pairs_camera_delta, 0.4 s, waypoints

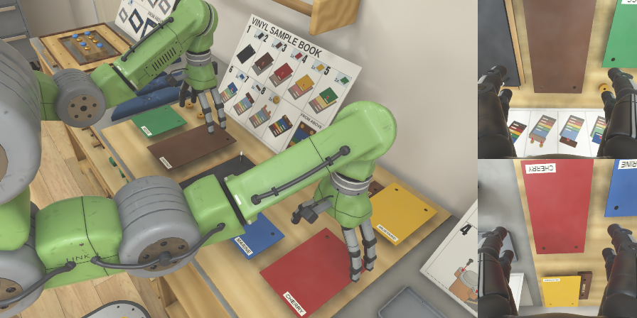R 168 149 662, -2 75 66, -58 -55 60, 126, tips 18 -74 147, 18 74 147, -18 74 147, -18 -74 147. L -99 -122 959, -2 75 66, -58 -54 60, 126, tips 18 74 147, 18 -74 147, -18 -74 147, -18 74 147. Base. Camera 1447, 2 -75 -66

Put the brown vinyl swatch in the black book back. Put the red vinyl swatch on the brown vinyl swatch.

R: position x=-1 y=+46 z=+47 rotation rx=+0.0 ry=-0.6 rz=-0.5 | L: position x=-3 y=+49 z=+44 rotation rx=+0.5 ry=-0.5 rz=-0.6 | base forward=+0 left=+0 turn_left=+0.0
